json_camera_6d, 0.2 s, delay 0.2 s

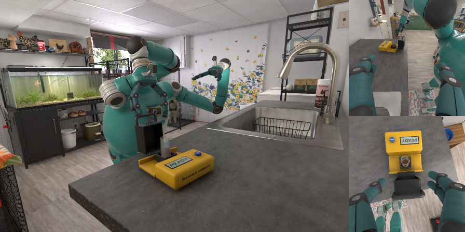R -75 -22 639, 25 96 -12, -78 12 -62, 89, tips 0 -54 145, 12 53 147, -12 53 147. L 171 -208 1019, -60 49 -63, -76 -10 65, 126, tips 0 75 145, 12 -74 147, -12 -74 147. Camera 292, -3 -98 -21
{"right": {"position": [-0.075, -0.022, 0.639], "rotation": [0.582, -0.248, -0.775, -0.775, 0.119, -0.620], "gripper": 0.089, "thumb": [0.000, -0.054, 0.145], "index": [0.012, 0.053, 0.147], "middle": [-0.012, 0.053, 0.147]}, "left": {"position": [0.171, -0.208, 1.019], "rotation": [-0.257, -0.866, -0.429, -0.756, -0.097, 0.648], "gripper": 0.126, "thumb": [0.000, 0.075, 0.145], "index": [0.012, -0.074, 0.147], "middle": [-0.012, -0.074, 0.147]}}

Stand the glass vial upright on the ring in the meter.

{"done": true}
